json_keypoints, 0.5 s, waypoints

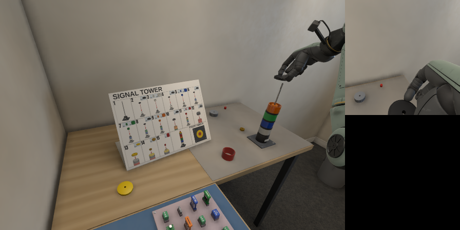R 461 -222 325, 31 30 -90, 70 -72 0, 28, tips 22 24 129, 22 87 131, 8 54 76, -14 52 68. Base. Camera 68 477 515, 77 -41 -50, -45 -89 4
{"arm": {"points": [423.5, -258.3, 432.7, 444.5, -204.9, 324.7, 477.6, -239.2, 324.7], "thumb": [22.0, 24.1, 129.4], "index": [22.1, 87.5, 131.5], "middle": [8.2, 54.2, 75.7], "ring": [-14.2, 51.9, 67.6]}, "base": [0.0, 0.0, 0.000]}

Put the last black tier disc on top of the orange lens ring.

{"arm": {"points": [420.7, -273.5, 426.7, 446.5, -226.5, 318.1, 468.9, -250.0, 318.1], "thumb": [21.6, 33.9, 125.6], "index": [24.0, 75.2, 127.3], "middle": [8.2, 54.2, 75.6], "ring": [-14.3, 52.0, 67.6]}}
